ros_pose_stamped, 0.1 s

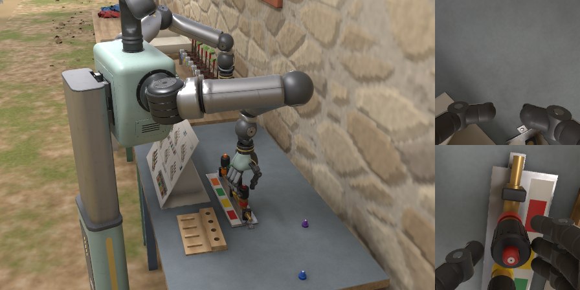R 377 -145 115, 0 -1 -100, -100 -1 0, 45, tips 0 -32 145, 23 30 147, 0 31 147, -23 30 146. L 559 345 199, 1 0 -100, 63 -77 1, 20, tips 0 20 129, 23 -102 129, 0 -18 130, -23 -102 129. Base. Camera -346 -1374 1006, 40 80 -45, 89 -45 0
right_pose: {position: {x: 0.3772, y: -0.1445, z: 0.1147}, orientation: {x: 0.711, y: -0.703, z: 0.004, w: 0.005}}
right_gripper: {position: 0.0447}
right_thumb: {thumb_x: 0.0000, thumb_y: -0.0319, thumb_z: 0.1450}
right_index: {index_x: 0.0230, index_y: 0.0300, index_z: 0.1467}
right_middle: {middle_x: 0.0000, middle_y: 0.0305, middle_z: 0.1467}
right_ring: {ring_x: -0.0230, ring_y: 0.0299, ring_z: 0.1464}
left_pose: {position: {x: 0.5593, y: 0.3450, z: 0.1988}, orientation: {x: 0.942, y: 0.337, z: 0.003, w: 0.003}}
left_gripper: {position: 0.0199}
left_thumb: {thumb_x: 0.0000, thumb_y: 0.0199, thumb_z: 0.1290}
left_index: {index_x: 0.0230, index_y: -0.1023, index_z: 0.1291}
left_middle: {middle_x: 0.0000, middle_y: -0.0176, middle_z: 0.1304}
left_ring: {ring_x: -0.0230, ring_y: -0.1025, ring_z: 0.1292}
base: {forward: 0.0000, left: 0.0000, turn_left: 0.000}

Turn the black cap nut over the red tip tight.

right_pose: {position: {x: 0.3769, y: -0.1436, z: 0.1147}, orientation: {x: 0.855, y: -0.519, z: 0.003, w: 0.006}}
right_thumb: {thumb_x: 0.0000, thumb_y: -0.0323, thumb_z: 0.1447}
right_index: {index_x: 0.0230, index_y: 0.0304, index_z: 0.1466}
right_middle: {middle_x: 0.0000, middle_y: 0.0304, middle_z: 0.1467}
right_ring: {ring_x: -0.0230, ring_y: 0.0302, ring_z: 0.1465}
left_pose: {position: {x: 0.5594, y: 0.3452, z: 0.1985}, orientation: {x: 0.942, y: 0.337, z: 0.003, w: 0.002}}
left_gripper: {position: 0.0202}
left_thumb: {thumb_x: 0.0000, thumb_y: 0.0200, thumb_z: 0.1291}
left_index: {index_x: 0.0230, index_y: -0.1025, index_z: 0.1288}
left_middle: {middle_x: 0.0000, middle_y: -0.0178, middle_z: 0.1303}
left_ring: {ring_x: -0.0230, ring_y: -0.1024, ring_z: 0.1293}
base: {forward: 0.0001, left: 0.0000, turn_left: 0.000}
